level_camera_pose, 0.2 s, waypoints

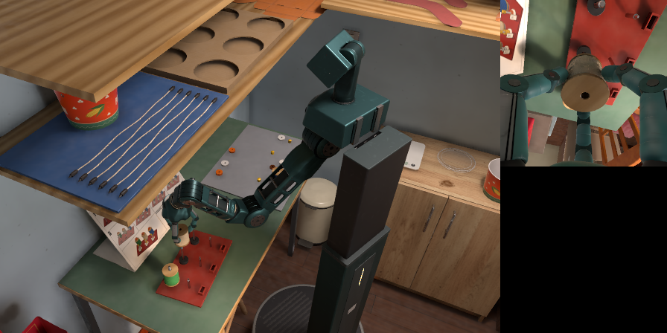R -230 1177 996, 0 100 0, 82 0 -57, 47, tips 0 -29 152, 28 16 152, -28 16 152. Base. Camera 2223, 1 66 75, 100 -1 0
R443794499500600500582500443047t500500500i500500500m500500500 B500500500

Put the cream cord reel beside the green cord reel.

R442796497500600500582500443032t500516494i481488492m520488491
